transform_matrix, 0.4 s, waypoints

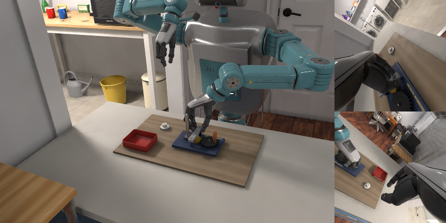R 470 -62 245, 0 0 -100, 100 0 0, 12, tips 15 28 125, 16 66 125, 6 44 75. L 565 118 61, 17 2 -99, -14 99 0, 13, tips 15 -31 124, 22 -59 125, 4 -60 125. Base. Camera 1330 564 614, -70 -53 -48, -57 82 -7
right matrix: -0.005 1.000 0.000 0.470 1.000 0.005 0.000 -0.062 0.000 0.000 -1.000 0.245; gripper: 0.012; thumb: 0.015 0.028 0.125; index: 0.016 0.066 0.125; middle: 0.006 0.044 0.075
left matrix: -0.976 -0.136 0.170 0.565 -0.134 0.991 0.025 0.118 -0.172 0.001 -0.985 0.061; gripper: 0.013; thumb: 0.015 -0.031 0.124; index: 0.022 -0.059 0.125; middle: 0.004 -0.060 0.125
base: 0.000 0.000 0.000

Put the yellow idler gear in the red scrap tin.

right matrix: -0.229 0.973 -0.002 0.508 0.973 0.229 -0.002 -0.005 -0.001 -0.002 -1.000 0.230; gripper: 0.013; thumb: 0.015 0.027 0.125; index: 0.015 0.066 0.125
left matrix: -0.976 -0.136 0.171 0.564 -0.134 0.991 0.024 0.129 -0.173 0.001 -0.985 0.114; gripper: 0.000; thumb: 0.017 -0.049 0.119; index: 0.021 -0.046 0.120; middle: 0.004 -0.053 0.122
